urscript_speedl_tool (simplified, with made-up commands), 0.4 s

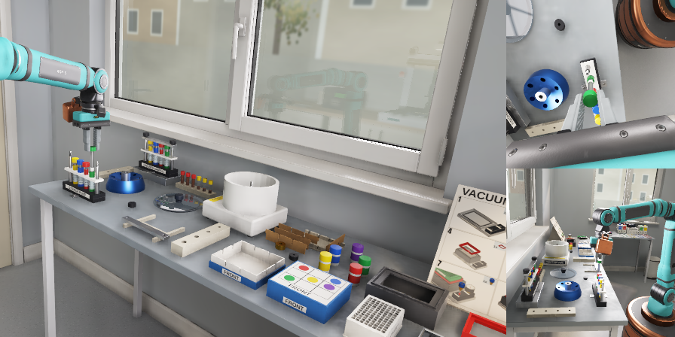R -514 349 1363, 0 100 0, -59 0 -81, 22. Camera 533, 3 26 97, 99 -10 0

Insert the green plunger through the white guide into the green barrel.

speedl(in_tool([0.001, 0.000, 0.096, 0.00, 0.00, 0.00]), a=5)
rq_move(255)
